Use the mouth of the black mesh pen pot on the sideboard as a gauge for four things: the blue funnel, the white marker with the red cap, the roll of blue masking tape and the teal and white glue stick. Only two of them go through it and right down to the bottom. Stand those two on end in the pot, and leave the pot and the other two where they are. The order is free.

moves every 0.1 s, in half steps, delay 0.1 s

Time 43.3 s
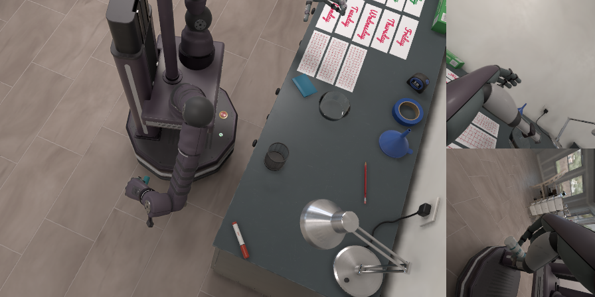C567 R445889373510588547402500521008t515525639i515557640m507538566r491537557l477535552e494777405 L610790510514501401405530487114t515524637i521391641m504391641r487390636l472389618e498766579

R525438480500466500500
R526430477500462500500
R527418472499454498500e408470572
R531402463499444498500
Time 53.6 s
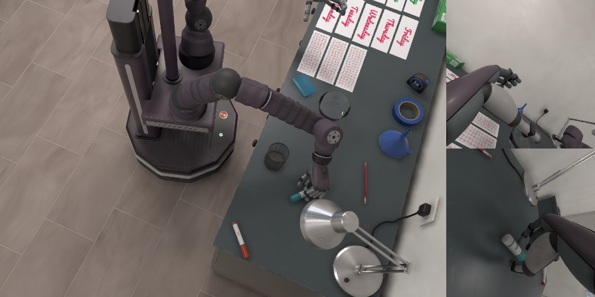C567 R593846359456588481540500408022t515515639i515570641m507535579r491532570l478532562e519774424 L610790510514501401405530487114t515524637i521391641m504391641r487390636l472389618e498766579

R497474499
R496474498
R493474497503500493500
R491474496506500487500
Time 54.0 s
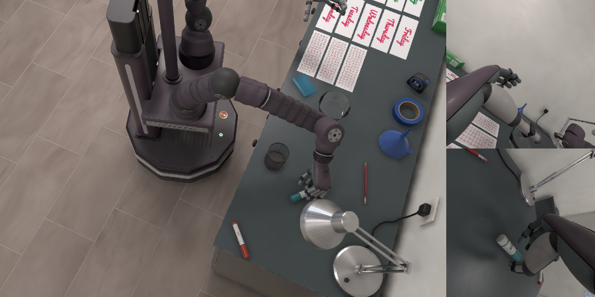C567 R593841359457588481540500408022t515515639i515570641m507535579r491532570l478532562e517773424 L610791510514501401405529487114t515524637i521391641m504391641r487390636l472389618e498766579

R485474495512500477500
R480476494514500468500
R475478489517500459500
R472480489518500456500
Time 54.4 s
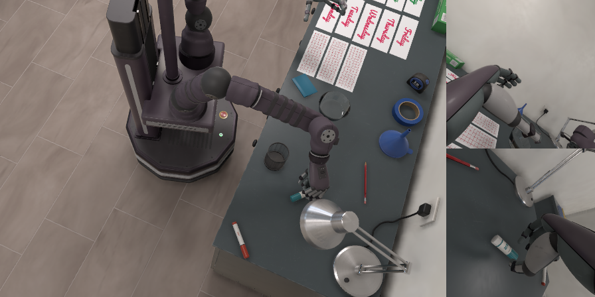C567 R591838358469594487540500408022t515515639i515570641m507535579r491532570l478532562e511771423 L610791510514501401405530487114t515524637i521391641m504391641r487390636l472389618e498766579

R471482487520500455500
R471486487520500455500
R470490485522500454500
R467492485520500453500
